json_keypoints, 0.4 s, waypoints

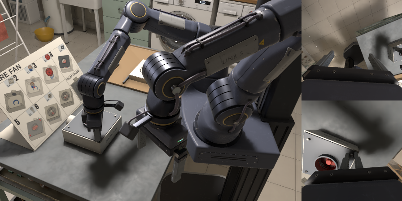R 480 133 77, 0 0 -100, -17 99 0, 16. L 250 424 321, 0 0 -100, 70 -71 0, 110. Base. Camera 249 834 805, 4 -79 -61, -100 -8 4
{"right": {"points": [480.0, 132.7, 196.7, 482.7, 115.0, 76.7, 476.6, 150.2, 76.7]}, "left": {"points": [249.8, 424.2, 441.2, 295.8, 377.8, 321.4, 204.8, 470.6, 321.0]}, "base": [0.0, 0.0, 0.000]}

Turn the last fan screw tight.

{"right": {"points": [479.8, 132.3, 197.1, 486.0, 115.9, 77.1, 472.4, 148.9, 77.1]}, "left": {"points": [249.9, 424.0, 441.1, 295.9, 377.8, 321.2, 204.9, 470.6, 321.0]}, "base": [0.2, 0.1, 0.000]}
